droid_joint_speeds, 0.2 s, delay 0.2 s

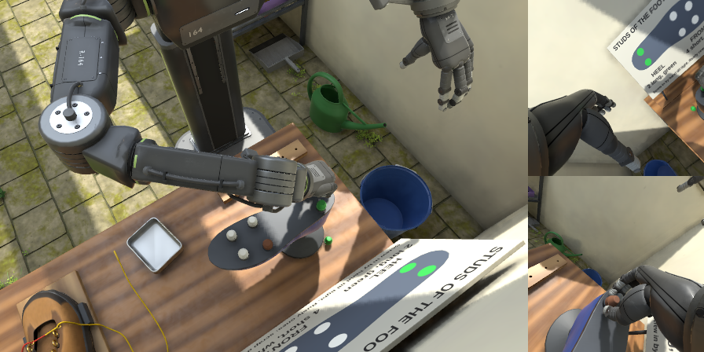R joints 94 30 -97 82 121 -59 -50, 542 -36 194, 0 -1 -100, -5 100 -1, 15, tips 15 25 104, 20 54 105, 6 52 105, -9 36 47, -18 35 43. L joints 118 47 -94 106 81 -81 59, 543 173 373, 0 0 -100, -100 0 0, 81, tips 13 10 103, 18 -89 104, 3 -90 105, -11 -90 102, -24 -88 86. Torso joints 704. Base. Camera 762 -245 864, -39 20 -90, 51 86 -4

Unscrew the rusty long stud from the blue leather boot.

[0.53, -0.15, -0.58, 0.60, -1.86, 0.08, 3.52, 0.78, 0.000, 0.000, 0.000, 0.000, 0.000, 0.000, 0.000, 0.000, 0.000, 0.000, 0.000, 0.000, 0.000, 0.000, 0.000, 0.00, -0.01, 0.00, -0.01, 0.00, 0.00, 0.00, 0.00, 0.000, 0.000, 0.000, 0.000, 0.000, 0.000, 0.000, 0.000, 0.000, 0.000, 0.000, 0.000, 0.000, 0.000, 0.000, -0.003, 0.000, 0.000, 0.00]
